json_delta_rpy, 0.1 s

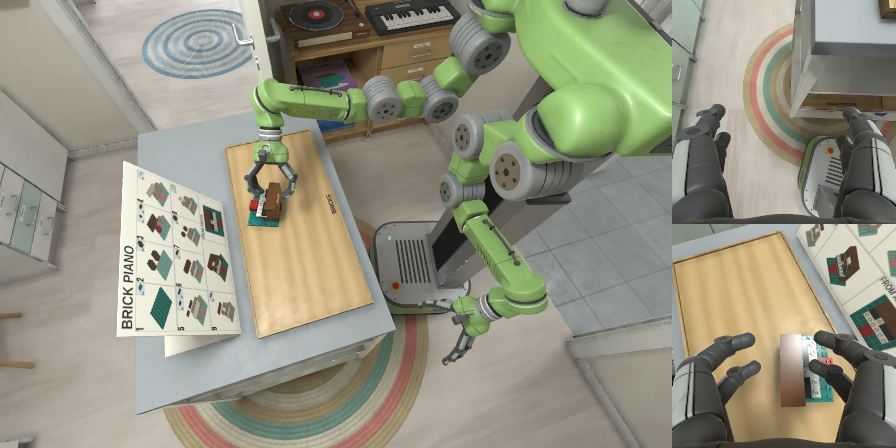R 609 55 120, 7 62 -78, 100 -9 1, 62, tips 18 -38 139, 18 40 141, -18 37 140, -18 -36 140. L 168 421 -10, 52 16 -84, 27 -96 -2, 126, tips 18 74 147, 18 -74 147, -18 -74 147, -18 74 147. Base. Camera 451 547 835, -2 -48 -88, -100 4 1

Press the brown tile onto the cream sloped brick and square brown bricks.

{"right": {"position": {"x": -10.3, "y": -0.9, "z": 1.0}, "grip": 0.59, "index": {"index_x": 0.0, "index_y": 1.1, "index_z": 0.0}, "ring": {"ring_x": 0.0, "ring_y": -1.0, "ring_z": 0.0}}}
